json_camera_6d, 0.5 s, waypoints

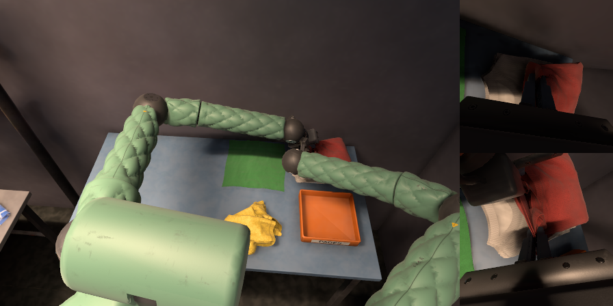R 330 61 1267, 53 16 83, 84 -21 -50, 5. L 335 -29 1339, 53 25 81, 84 -23 -48, 6. Base. Camera 1097, -1 -63 -77
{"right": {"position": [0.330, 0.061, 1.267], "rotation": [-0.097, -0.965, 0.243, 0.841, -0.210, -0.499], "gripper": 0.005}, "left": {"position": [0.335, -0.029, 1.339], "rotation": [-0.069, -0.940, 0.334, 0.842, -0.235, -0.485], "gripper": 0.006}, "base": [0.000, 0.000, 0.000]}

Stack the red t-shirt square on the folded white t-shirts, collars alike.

{"right": {"position": [0.307, 0.068, 1.277], "rotation": [-0.108, -0.957, 0.269, 0.779, -0.250, -0.575], "gripper": 0.000}, "left": {"position": [0.311, -0.021, 1.349], "rotation": [-0.084, -0.934, 0.347, 0.781, -0.278, -0.559], "gripper": 0.007}, "base": [0.000, 0.000, 0.000]}
